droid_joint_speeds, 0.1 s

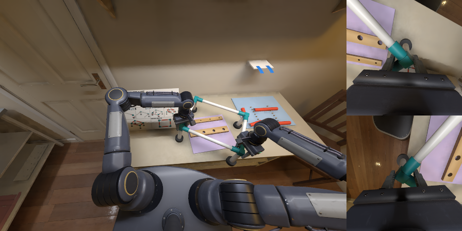R joints 86 44 81 125 -66 74 -83, 299 -337 145, -11 4 -99, 90 42 -8, 50. L joints 11 73 66 96 -73 88 -76, 416 -6 144, -11 3 -99, -44 90 8, 50. Torso joints 576. Base. Camera 46 7 780, 58 7 -81, 11 -99 0

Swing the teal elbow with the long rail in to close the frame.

[-0.08, 0.03, -0.05, -0.08, -0.01, 0.03, -0.01, 0.64, -0.04, 0.00, -0.03, -0.10, 0.00, 0.03, -0.06, 0.64, -0.004, 0.000, 0.000, 0.00]
